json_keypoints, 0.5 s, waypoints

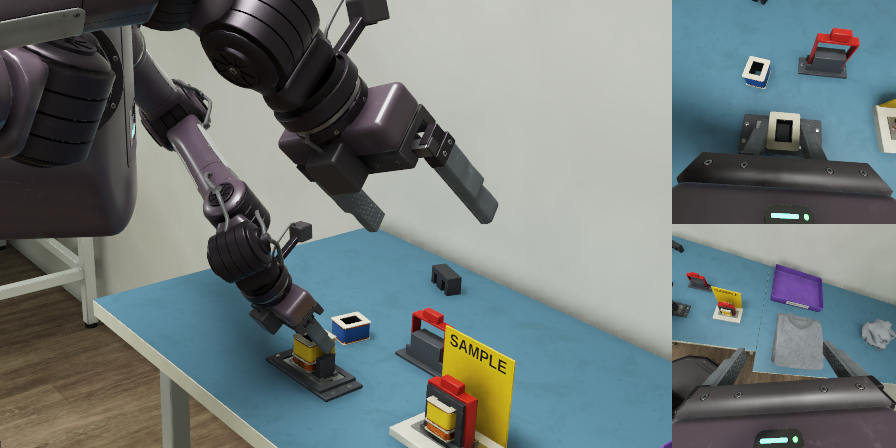R 380 -354 442, 66 18 -73, 57 -75 33, 110. L 372 158 62, 54 30 -79, 49 -87 0, 42. Base. Camera 180 -1070 709, 16 92 -35, 99 -17 3
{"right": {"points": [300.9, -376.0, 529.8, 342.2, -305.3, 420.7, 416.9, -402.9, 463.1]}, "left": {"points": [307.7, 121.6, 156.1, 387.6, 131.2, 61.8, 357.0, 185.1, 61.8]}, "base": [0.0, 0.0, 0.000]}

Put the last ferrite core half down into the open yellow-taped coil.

{"right": {"points": [300.7, -375.8, 529.8, 342.2, -305.2, 420.7, 416.8, -402.8, 463.3]}, "left": {"points": [307.7, 121.6, 155.8, 391.8, 123.3, 61.4, 352.4, 192.9, 61.4]}}
